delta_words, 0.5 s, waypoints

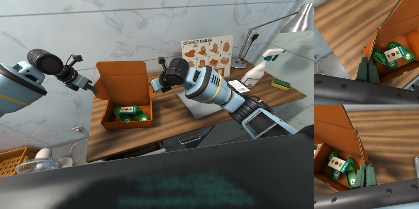R -11 369 424, -38 78 49, 80 2 60, 3. L -327 367 408, 22 91 35, 87 -1 -50, 3. Base. Head -8 50. Camera 573, 0 77 64, 100 0 0

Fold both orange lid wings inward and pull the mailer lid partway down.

R left 20 down 5 near 20 tipaway 4 cw 20 close 3 L right 20 down 5 near 15 tipaway 4 ccw 20 close 2 B500500500
